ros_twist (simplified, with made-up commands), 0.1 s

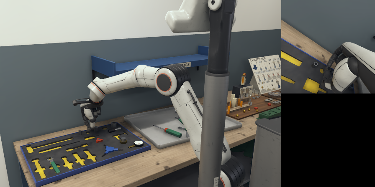R 760 276 867, 6 -2 -100, 100 8 6, 4, tips 25 47 154, 26 83 156, 9 64 89, -14 61 79, -31 59 72. Base. Camera -508 544 1436, 87 -39 -29, -41 -91 -1

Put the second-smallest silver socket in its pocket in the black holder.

twist: {linear: {x: 0.005, y: 0.006, z: -0.024}, angular: {x: -0.02, y: 0.01, z: -0.02}}
gripper: {position: 0.000}
thumb: {thumb_x: 0.000, thumb_y: 0.000, thumb_z: 0.000}
index: {index_x: 0.000, index_y: 0.000, index_z: 0.000}
middle: {middle_x: 0.000, middle_y: 0.000, middle_z: 0.000}
ring: {ring_x: 0.000, ring_y: 0.000, ring_z: 0.000}
little: {little_x: 0.000, little_y: 0.000, little_z: 0.000}
cmd_vel: {linear: {x: 0.000, y: 0.000}, angular: {z: 0.00}}
